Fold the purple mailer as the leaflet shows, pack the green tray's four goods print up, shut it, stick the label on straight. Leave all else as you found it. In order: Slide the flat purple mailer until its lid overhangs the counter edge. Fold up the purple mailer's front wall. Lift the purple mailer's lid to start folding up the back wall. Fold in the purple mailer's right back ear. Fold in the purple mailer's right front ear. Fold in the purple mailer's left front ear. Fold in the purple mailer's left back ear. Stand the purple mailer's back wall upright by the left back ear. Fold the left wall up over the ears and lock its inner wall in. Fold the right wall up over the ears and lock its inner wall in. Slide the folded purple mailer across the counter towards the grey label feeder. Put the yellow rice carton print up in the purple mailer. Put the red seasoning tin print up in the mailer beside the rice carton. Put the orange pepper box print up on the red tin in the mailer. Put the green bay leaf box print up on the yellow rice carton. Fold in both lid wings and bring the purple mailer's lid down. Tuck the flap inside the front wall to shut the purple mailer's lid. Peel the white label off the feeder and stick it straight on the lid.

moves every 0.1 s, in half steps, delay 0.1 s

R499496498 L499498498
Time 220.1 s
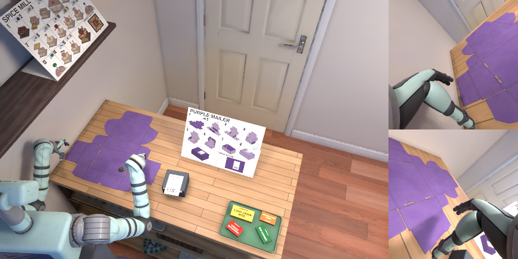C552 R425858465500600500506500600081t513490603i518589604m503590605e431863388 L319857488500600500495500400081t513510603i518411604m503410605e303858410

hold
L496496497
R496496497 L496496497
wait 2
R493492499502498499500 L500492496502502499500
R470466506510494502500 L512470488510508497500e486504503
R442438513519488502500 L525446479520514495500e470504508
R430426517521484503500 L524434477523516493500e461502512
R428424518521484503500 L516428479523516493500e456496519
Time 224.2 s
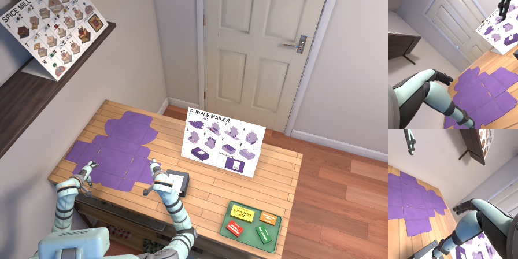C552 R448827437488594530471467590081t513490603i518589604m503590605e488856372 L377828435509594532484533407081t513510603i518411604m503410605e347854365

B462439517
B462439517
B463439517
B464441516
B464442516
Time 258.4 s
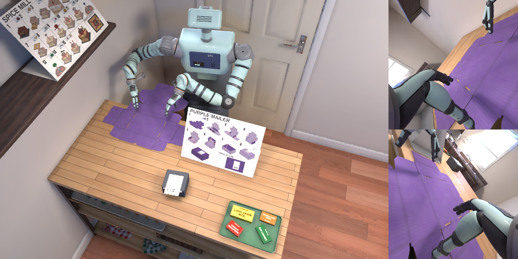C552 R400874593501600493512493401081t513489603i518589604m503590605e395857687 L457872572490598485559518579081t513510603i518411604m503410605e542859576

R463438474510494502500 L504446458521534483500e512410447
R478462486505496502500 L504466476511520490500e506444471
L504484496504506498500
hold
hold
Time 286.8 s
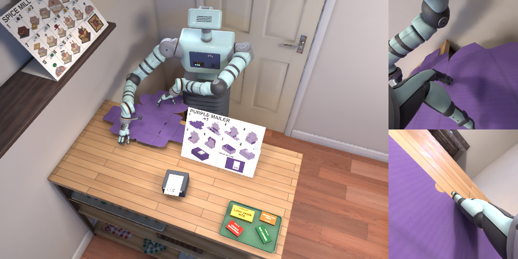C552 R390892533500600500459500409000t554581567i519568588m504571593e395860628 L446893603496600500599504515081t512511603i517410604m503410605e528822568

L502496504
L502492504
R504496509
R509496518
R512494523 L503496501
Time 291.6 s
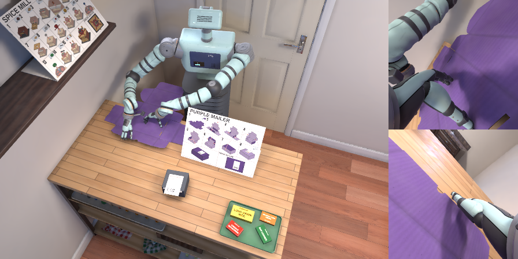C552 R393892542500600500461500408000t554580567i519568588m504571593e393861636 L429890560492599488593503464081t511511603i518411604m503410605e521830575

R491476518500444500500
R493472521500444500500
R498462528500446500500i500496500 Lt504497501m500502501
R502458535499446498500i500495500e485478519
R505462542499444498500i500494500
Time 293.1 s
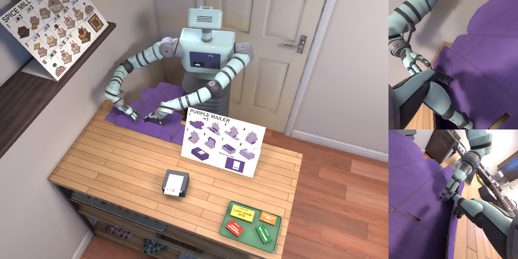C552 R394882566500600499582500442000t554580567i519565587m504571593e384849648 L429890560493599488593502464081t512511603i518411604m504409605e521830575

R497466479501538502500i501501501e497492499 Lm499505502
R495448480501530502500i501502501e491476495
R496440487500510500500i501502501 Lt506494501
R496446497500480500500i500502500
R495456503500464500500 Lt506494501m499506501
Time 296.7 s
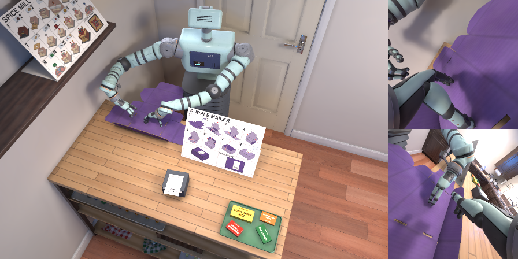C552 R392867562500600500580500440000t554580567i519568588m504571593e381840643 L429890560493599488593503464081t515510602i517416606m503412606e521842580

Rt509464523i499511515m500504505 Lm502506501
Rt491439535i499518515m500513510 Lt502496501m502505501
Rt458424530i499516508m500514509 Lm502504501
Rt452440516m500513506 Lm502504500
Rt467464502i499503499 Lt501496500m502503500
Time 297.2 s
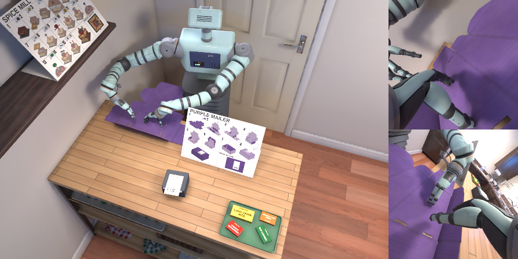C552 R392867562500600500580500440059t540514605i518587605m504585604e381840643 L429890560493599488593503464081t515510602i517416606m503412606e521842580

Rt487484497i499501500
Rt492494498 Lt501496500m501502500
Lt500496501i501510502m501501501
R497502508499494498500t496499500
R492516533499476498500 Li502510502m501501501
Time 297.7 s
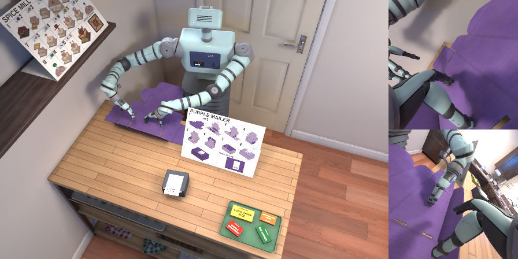C552 R392867562500600500580500440081t514490603i517589604m504589605e381840643 L429890560493599488593503464081t514510602i517416606m504413605e521842580

R488532553499462498500 Lt500495501m501500501
R489544546499468498500
R493550526499480498500 Lm500499500
R498552510
R502552504 Lm500498500
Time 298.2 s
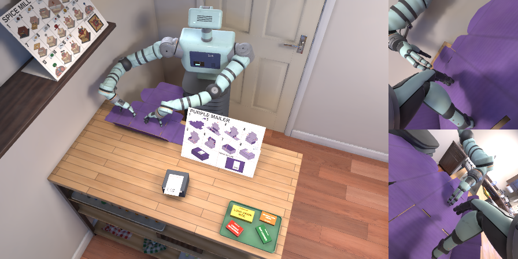C552 R389876572502600498592498461081t513489603i517589604m504589605e382844648 L429890560493599488594503465081t514510602i518417606m504413606e521842580

R500550500
R500546500e513532496 Lm500498500
R500532500e511526495 Lt500496501m500497500
R500518500 Lt500497500
R500514500 Lm499497499
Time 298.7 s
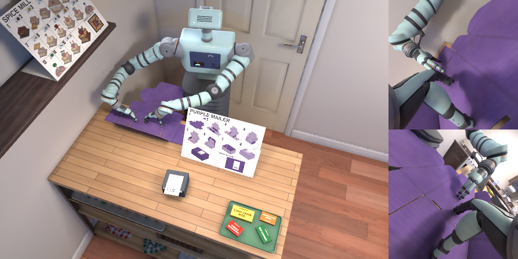C552 R389890572502600499592498462081t513489603i517589604m504589605e385852648 L429890560493599488594502465081t514509602i518416606m504412606e521842580

R500518500 Lm499497499
Rm499500501 Lm499499500
hold
Lt501497501m500501501
Lt501496501m501501500
Rt500502501m499500502
Rm498500502 L503508496t500489504i502509502m500504500
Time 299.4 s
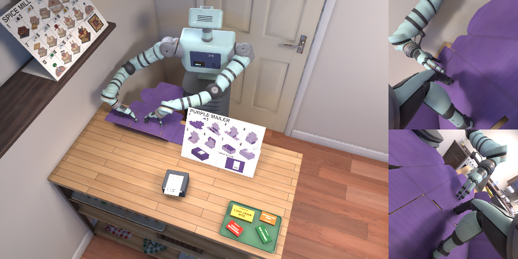C552 R389890572502600497592497462081t513488603i517589604m504590604e386853648 L429890561493599488594502465081t513509602i516416606m503410605e520842580

L505476497t500483503i501509500m500509500e509484482
Rm498500502 L511442499504498498500t500481502i501511500m500512500e523460462
Rt500502501 L538438506517484498500t500489500i500506499m500512500e556458441
L570458515531470496500t500493499i500507499m500512500e590478433
R503518501504500503500 L588474521538462497500t500499500i500503500m500512500e600496441
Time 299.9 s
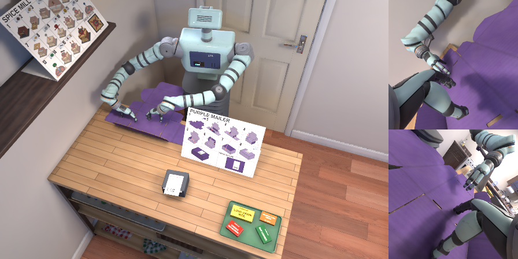C552 R389890572503600497592496462081t513489603i517589604m504590605e385853648 L435880562495600495596504473053t513491605i518428606m504423605e527836572

Rm497499502 L593482521542460495500t500498500i500504500m500505500e605508455
L591484522542460495500i500503500m500505500e601514470
L591484522541462498500t501486498i500510499m500503499
Rm497500501 L589486523538466508500t500499500i500501500m500502500
L586494525531474523500i500499500
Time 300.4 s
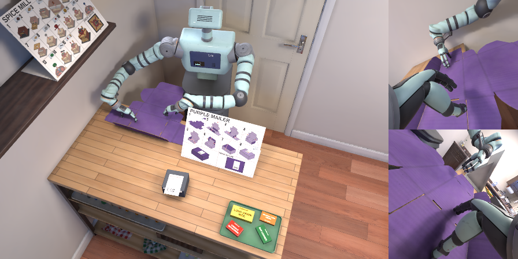C552 R389890572503600497593496462081t513489603i517589604m504590606e386853648 L457876568493596527600505509040t513487604i518435605m504433605e556837560

Rt500503501 L571502523519486538500
L556510519507496550500
L547514519501500555500
L546514520500500558500
L545514518500498558500
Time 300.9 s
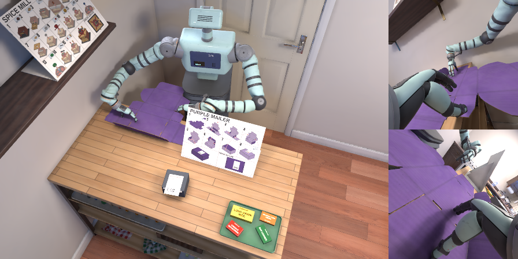C552 R389890572503600497593496462081t513489603i517589604m504589605e386853648 L476877576451579538587543522042t513488605i518434605m504433605e587857570

L542516517497498557500e536612632
L543518519497498557500e506614653
Rt500504501m497501501 L538520519499498556500
L517532521499500556500
L490546525502500553500
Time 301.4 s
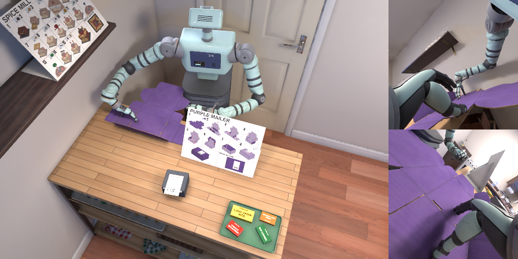C552 R390890572503600497593496462081t512489603i517589604m503589605e386853648 L486881581417543536553582522042t513488605i518434605m504433605e594885606

L461552530503500543500
L438548533507500532500
L429528528511500522500
L427510525511500513500
Rm498500500 L427502525512500510500e445498502
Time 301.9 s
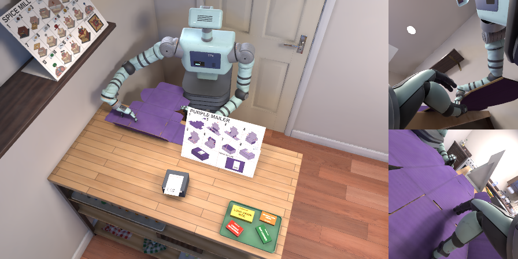C552 R389890572503600497593496462081t512489603i517589604m503590605e386853648 L472891590408511538522594527042t513488605i518434605m504433605e570894624

L434498524512498510500e458496492
L460500513507498505500e475496495
Rt501505501m498500501
hold
Rm498500502 L501498497
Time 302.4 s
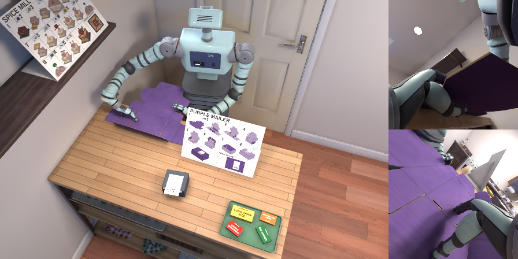C552 R389890572502600498593497462081t512489603i517589604m503590604e385853648 L460891595407503537516593533042t513488605i518434605m504433605e560893624

hold
hold
Rt501505501m498499502 L500500496
L499502494
hold
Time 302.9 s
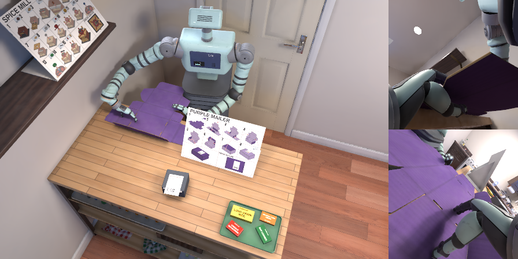C552 R389890573502600498593497462081t513490603i517589604m503591605e385853648 L460891594407503537517593533042t513488605i518434605m504433605e560893624

R504518498t502505501
Rt502506501m498498501
hold
Rm498497501
Rt502504500 L500486496503500496500
L497458495507500492500
Rt501504500 L495438489514500488500
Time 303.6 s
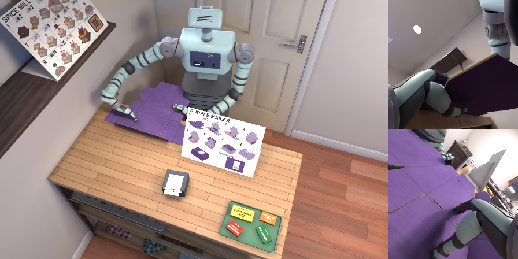C552 R389890572502600498593497463081t513490603i517589604m503591605e385853648 L460889594407505537519592535042t513488605i518434605m504433605e560893624

Rm498497502 L493434481519498488500
L491438473524498490500t500499500
L486440467526498489500e515492462
Rt501504501m499497502 L482446460528498489500t500496500e512488447
Rm499496502 L481454452530496488500t499495500
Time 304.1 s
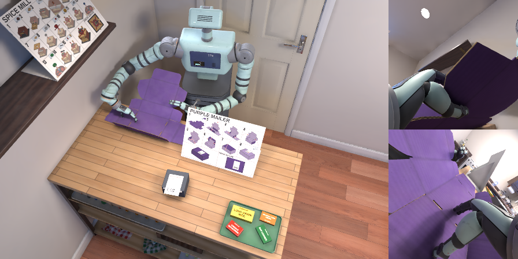C552 R389890572503600497593497462081t513491602i517589604m503590605e385853648 L457872587408507538528580553045t513492605i518434605m504433605e566893618

L480462445530496488500t499494500
L476470443530496488500
L475478441530496488500t499494500
L476486443526496489500t498494499
L479492448521496492500t498494499
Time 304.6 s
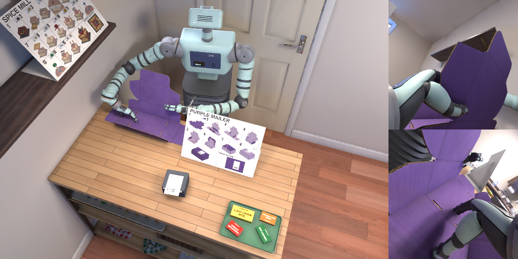C552 R390890572502600498593497462081t513490602i517589604m503590605e386853648 L452864573408507538535559573043t514489605i518434605m504433605e566886600

L481498458513498494500
L486500467509498496500e486490485
L489502470509498496500t498497500
L490502476507498496500t498498500
hold
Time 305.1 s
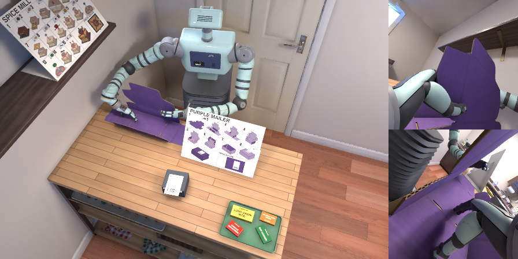C552 R389890572502600498593497462081t513490603i517589604m503590605e385853648 L448863563408507538536548580040t513486604i518434605m504433605e563881592

Rm499497501 L504500509494500501500
L514500538479502503500t498499500
L524502557467504505500
Rt500505501 L529508564461506506500t498500500
L531516558458506505500t498500500
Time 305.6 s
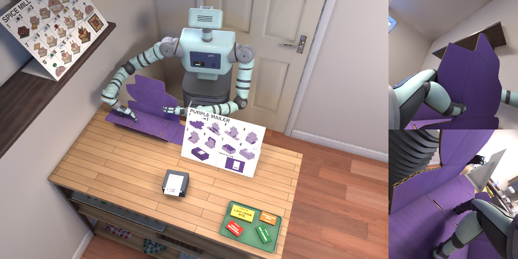C552 R389890572502600498593497462081t513490603i517589604m503590605e385853648 L451864571408511537536561570040t512486605i518434605m504433605e565884597

Rm500496502 L532524551455508504500t499500500
L533528544455508500500t499501500e527510522
L533532535457510494500e537500502
L537532520461510488500
L544526503465510484500t501501500
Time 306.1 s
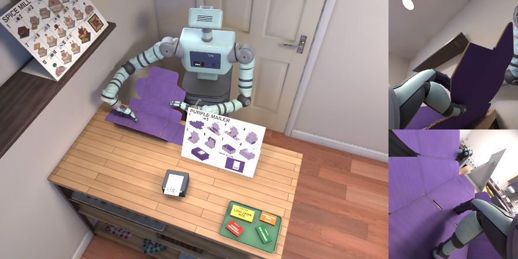C552 R389890572502600498593497462081t513490603i517589604m504590605e385853648 L459871583410525536540582541041t511487605i518434605m504433605e572889606

L547520488469510482500
L545518478468512480500
Rt499505501m499496502 L540516472466514477500
L531516467463516474500
L521514470469514477500
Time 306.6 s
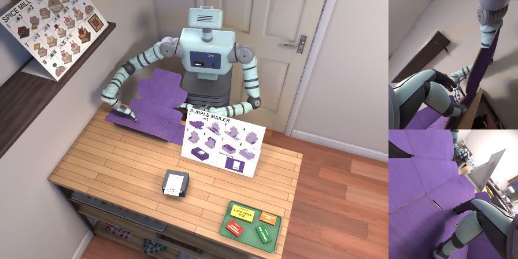C552 R389890572502600498592497462081t513490603i517589604m504590605e385853648 L473879579423555531560580505042t512488605i518434605m504433605e585881593

L509506482486508489500
Rm499496502
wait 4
L498498501
hold
L498498501
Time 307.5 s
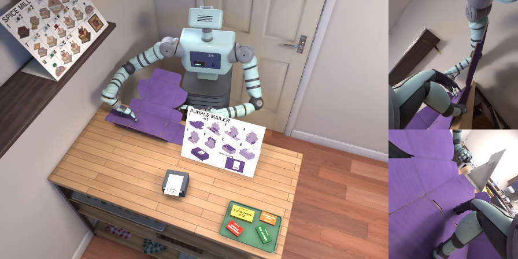C552 R389890572502600498592497462081t513490603i517589604m503590605e386853648 L475881576429564529565576493042t512488605i518434605m504433605e587875586

Rt499505501
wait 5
Rt498505501
L489502501493506499500
Rm499495502 L470506508482514495500
L459502507479516493500
Rm500496502 L459490498480516492500
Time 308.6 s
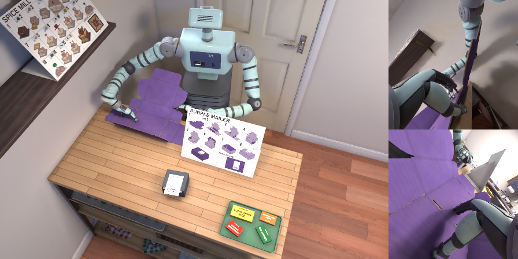C552 R390890572502600498592497462081t513490603i517589604m503590605e386853648 L472882577431567528566574485042t512488605i518434605m504433605e584874584

L463478489484510490500e463458452
L464468482489504487500e468448449
L463464478492500484500
L457466481492500479500t500499500
L451470491491500478500
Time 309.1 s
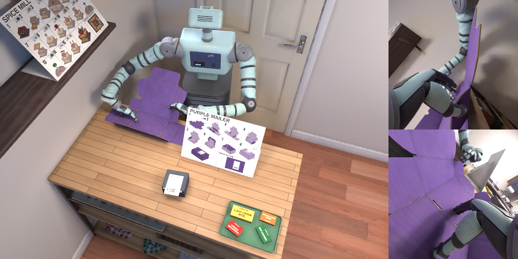C552 R390890572502600498592497462081t513490603i517589604m504590605e385853648 L462876574442578524571563470043t513489605i518434605m504433605e573862571

L445476498490498476500
L445484505490498476500t500498500
L444494512490500476500
L446504518490500476500t500497500
Rm499496501 L451514522490500476500
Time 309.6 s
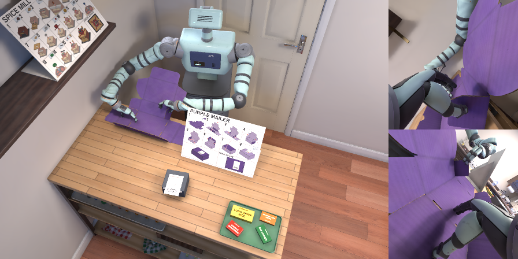C552 R389890572502600498592497462081t513490603i517589604m504590605e385853648 L448872574461591516584542465043t513489605i518434605m504433605e556844562

L459520525489500478500t499497500
L469522524491500482500
L478522520493500486500
L484520517496500491500t500498499e473486509
L490522516497500495500
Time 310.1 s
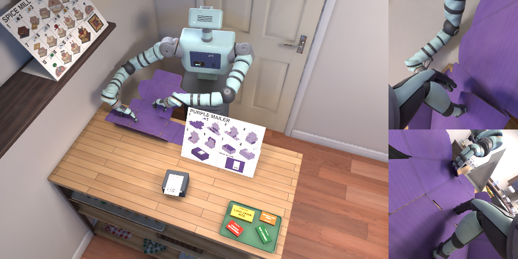C552 R389890572502600498592497462081t513490603i517589604m504590605e385853648 L438878580480598508590521462042t512488605i518434605m504433605e540835565

L492522515497500495500
Rt497505500m499495502 L493516512
L496506506499500498500t500499500
Rt497505501
Lt500500501
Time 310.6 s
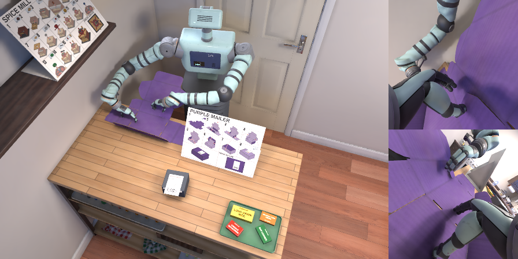C552 R389890572502600498592497462081t513491602i517589604m503590605e385853648 L436883584484598507591517462040t512487604i518434605m504433605e536834566

hold
Lt501501501
Rm499495503
L501494497
L505468487t501502500
Rt497504500m499495502 L510442475500496500500
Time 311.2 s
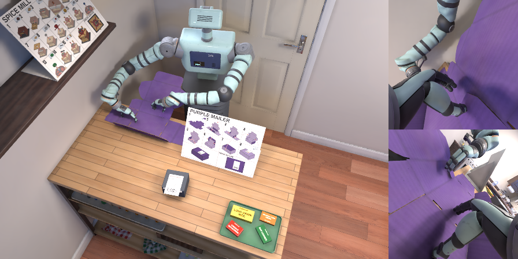C552 R389890572502600498592497462081t513490603i517589604m503590605e385853648 L437882583484598507591518462041t512487605i518434605m504433605e536834566

L518440460496482497500
L525450447494466496500
L528462439491454495500
L529472437490448494500t500499500
L529474437490446494500
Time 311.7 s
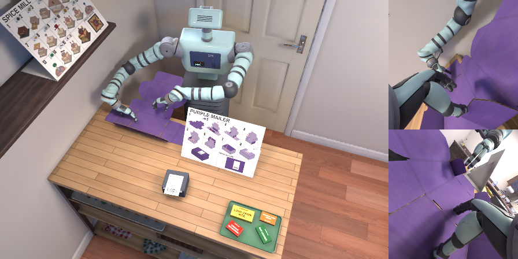C552 R389890572503600498592497462081t513490602i517589604m503590606e385853648 L442869571486599498598514484043t513489605i518434605m504433605e543818561

Rm499494501 L531476436490444494500
L531482431490444494500
L529488428490444494500
L528500421490444494500
L529512414490444494500
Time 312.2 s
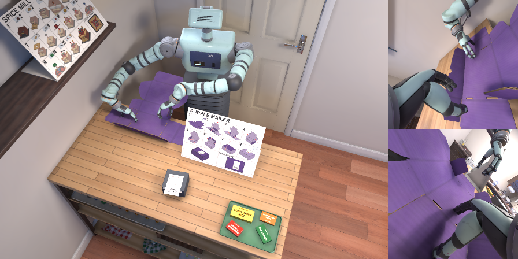C552 R389890572502600498592497462081t513490602i517589604m503590605e385853648 L450864554495599485595510530042t513488605i518434605m504433605e546805560

L529520410488446495500
L527526411488446495500e471506510
L525536419490450494500
L520544432491458495500
L505558455495476498500
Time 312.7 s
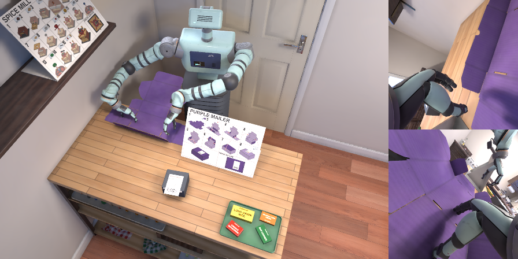C552 R389890572502600498592497462081t513490602i517589604m503590605e385853648 L459869528512596476565511575042t513488605i518434605m504433605e540806562

L487564478499496498500
L472552489503508501500
L464536495506512504500
L461518511511514504500
Rm499494503 L463506520513514505500
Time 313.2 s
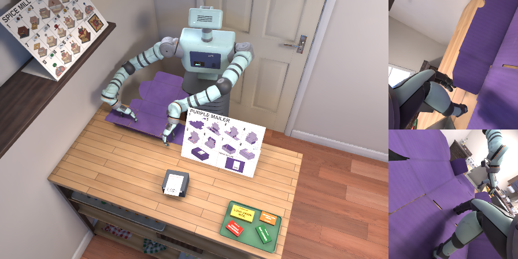C552 R389890572502600498592497462081t513490602i517589604m503590605e385853648 L455883521513596476561511578042t513488605i518434605m504433605e533818565

L478500515511508504500
Rm499493503
hold
hold
Rm499493502
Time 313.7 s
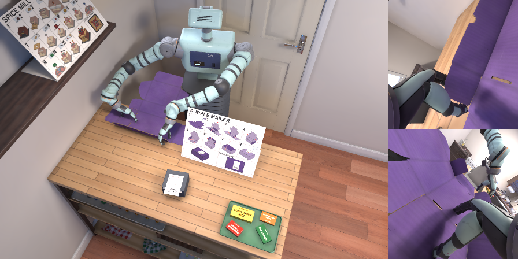C552 R389890572503600498592497462081t513490602i517589604m503590606e385853648 L450883524510598482566507575042t513488605i518434605m504433605e531820566

hold
L502502499
hold
hold
Rm499493501
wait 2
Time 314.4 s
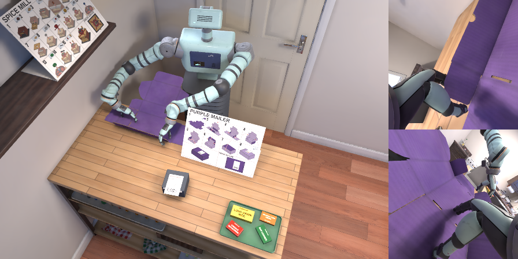C552 R389890572502600498592497462081t513490602i517589604m503590605e385853648 L451884524509598482566507575042t513488605i518434605m504433605e531820566

L512494521507506496500
L522488540514512497500e534474479
L524486548517518503500
L519486551518524509500
L505486551514524515500
